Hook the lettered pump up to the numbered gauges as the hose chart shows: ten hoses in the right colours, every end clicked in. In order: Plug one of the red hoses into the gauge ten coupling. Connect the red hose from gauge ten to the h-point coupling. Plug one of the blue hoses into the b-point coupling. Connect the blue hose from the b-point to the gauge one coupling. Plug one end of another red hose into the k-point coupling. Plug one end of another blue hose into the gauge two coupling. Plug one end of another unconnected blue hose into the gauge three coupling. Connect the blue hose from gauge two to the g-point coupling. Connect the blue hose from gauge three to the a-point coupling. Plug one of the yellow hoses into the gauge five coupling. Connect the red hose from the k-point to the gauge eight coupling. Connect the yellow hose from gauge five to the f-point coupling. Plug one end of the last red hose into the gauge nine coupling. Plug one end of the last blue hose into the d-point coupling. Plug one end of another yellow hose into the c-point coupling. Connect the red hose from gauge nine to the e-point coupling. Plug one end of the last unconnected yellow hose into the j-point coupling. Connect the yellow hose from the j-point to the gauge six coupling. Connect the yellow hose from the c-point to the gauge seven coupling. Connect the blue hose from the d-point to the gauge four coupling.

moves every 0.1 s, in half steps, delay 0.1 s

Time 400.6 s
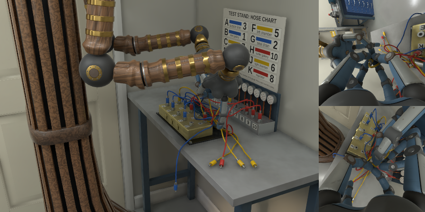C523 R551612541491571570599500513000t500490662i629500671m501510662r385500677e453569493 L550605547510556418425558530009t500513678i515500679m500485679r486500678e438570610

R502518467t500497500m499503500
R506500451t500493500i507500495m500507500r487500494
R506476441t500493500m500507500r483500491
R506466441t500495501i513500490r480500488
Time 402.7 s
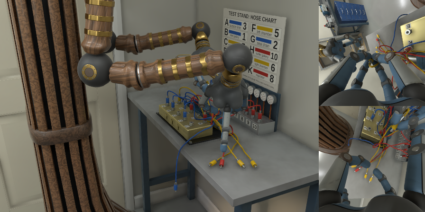C523 R552617513498583556600507494018t500481663i639500663m500519663r354500658e452568493 L546606551503564423434559547008t500513678i515500679m500485678r486500678e440569610

R490546473472524504500 L483504520515520492500
R492544473473524506500 L483504520515520492500
R492544471474524505500 L481502521517520492500
R490544473474522503500 L481502521517520494500m503530479r529501480
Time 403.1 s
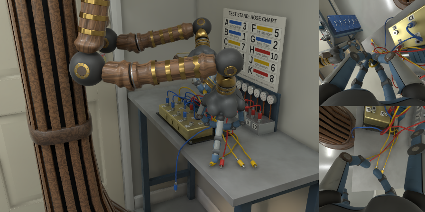C523 R551628506502592538596508474018t500481663i640500663m500519663r354500658e446567492 L542607556496572431446557562008t500513678i515500679m500485678r486500678e441569610

R490544473472522504500 L481502521515522494500
R490546473473524506500 L481502521515522492500
R492546473474522505500 L482504519515520492500m500530479r529500479
R493542475474522503500 L480504519517520492500t500476484i465500474m500534475r533500475
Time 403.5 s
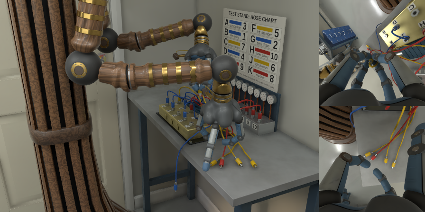C523 R549639499503598519590506456018t500481663i640500663m500519663r354500658e443566492 L539609561491581441461551576008t500513678i515500679m500485678r486500678e442569609

R493538477476520503500 L481504521517520492500
R493532481480516503500 L481504521515520492500
R494522489486512502500 L480504519515520494500
R495514495492506501500 L480504519517520494500t500475483i463500473m500536474r535500474
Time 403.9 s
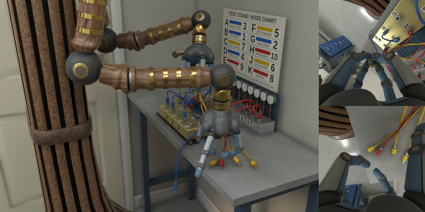C523 R548647493501600502583501444018t500481663i640500663m500519663r354500658e443566492 L535610565488587453477544587008t500513678i514500678m500485678r486500678e441569609

R498510498 L481502521517520492500t500473481i462500470m500537471r537500471
R498504500498500500500 L481502521515520490500
L480504519515518490500t500472480i460500469m501539469r538500469
L480504519515518490500t500471479i459500467m501541467r540500467
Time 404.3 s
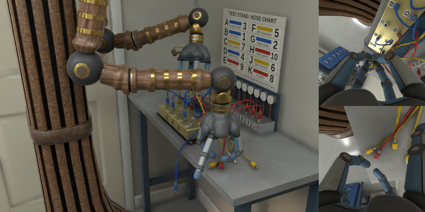C523 R548649492500600500582500442018t500481663i640500663m500519663r354500658e444567493 L531611570488593465493534594008t500513678i514500678m499485678r486500678e439570609

L479504521515520490500
L481504521517520490500
L480506519517518490500
L480504519515520492500
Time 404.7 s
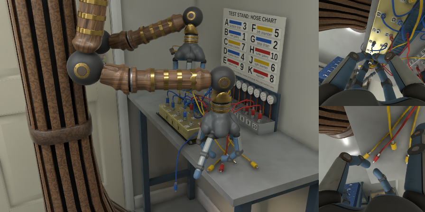C523 R548649492500600500582500442018t500481663i640500663m500519663r354500658e444567493 L528613575492597478510523597008t500513678i514500678m499485678r486500678e435570609

L478504519515520494500
L478508519517520494500
L481512521516520496500
L483518522512520500500
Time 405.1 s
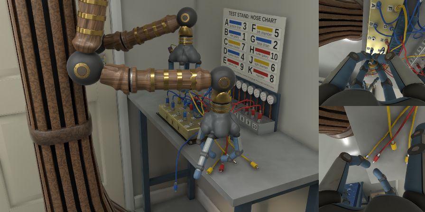C523 R548649492500600500582500442018t500481663i640500663m500519663r354500658e444567493 L524615579495599491526510596008t500513678i514500678m499485678r486500678e430570609

L485526520508518503500
L490536517501512510500
L496542515496506515500
L497538508494502515500
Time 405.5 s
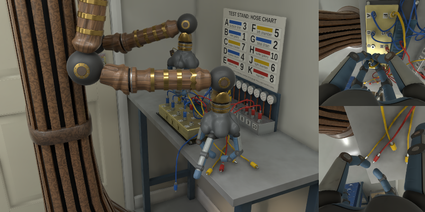C523 R548649492500600500582500442018t500481663i640500663m500519663r354500658e444567493 L521622584489599495537509593008t500513678i514500678m499485678r486500678e429570609

L495530505495500511500
L492526503497500508500
L492526501499500508500
L496522501
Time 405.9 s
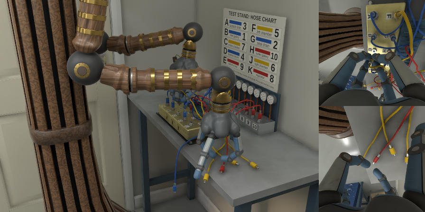C523 R548649492500600500582500442018t500481663i640500663m500519663r354500658e444567493 L520629585479598492536515592008t500513678i514500678m499485678r486500678e432570609

L498516500500500502500
L498510500
L498506500
hold
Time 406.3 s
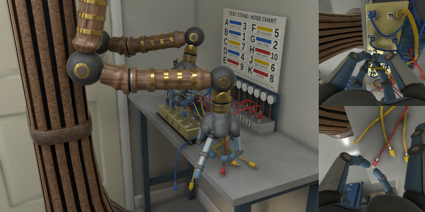C523 R548649492500600500582500442018t500481663i640500663m500519663r354500658e444567493 L520633584478597493536515592008t500513678i514500678m499485678r486500678e434570609

hold
hold
hold
R499502496500494500500 L496508501500500498500
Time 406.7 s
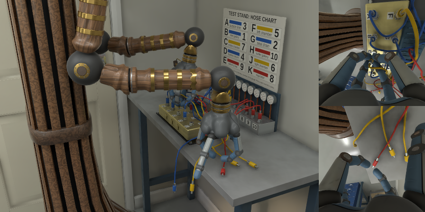C523 R548649492500600500582500442018t500481663i640500663m500519663r354500658e444567493 L520633584478597493536515592008t500513678i514500678m499485678r486500678e434570609

R501506494500486500500 L496516503501500496500
R503508492500478500500 L496516503
R502510488500472500500 L496512501
R504512485500470500500 L496510501
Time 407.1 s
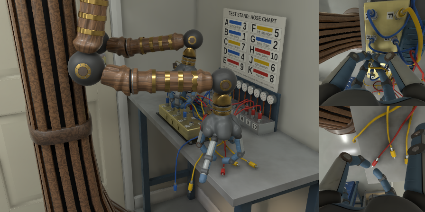C523 R549651491500600500588500453018t500481663i640500663m500519663r354500658e445567492 L520636585479598493536514592008t500513678i514500678m499485678r486500678e432570609

R504514485500470500500 L498510500
R504512487500470498500
R504512487500470498500
R505512489500474500500
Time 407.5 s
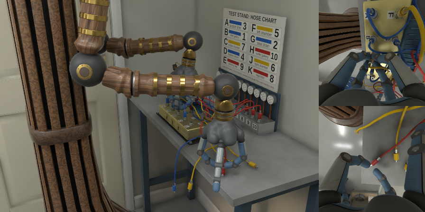C523 R550654488500600500597500476018t500481663i640500663m500519663r354500658e447567490 L520637584479598493536514592008t500513678i514500678m499485678r486500678e432570609

R503512492500480500500
R501518494500486500500
R498522498
R498522500
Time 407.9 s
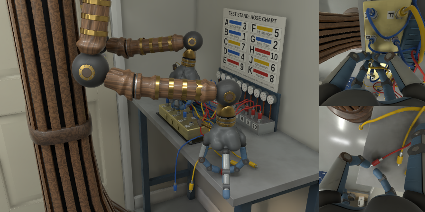C523 R551658486500600500599500490018t500481663i640500663m500519663r354500658e449567490 L520637584479598493536514592008t500513678i514500678m499485678r486500678e432570609

R498522500
R498512500
hold
Ri506500494
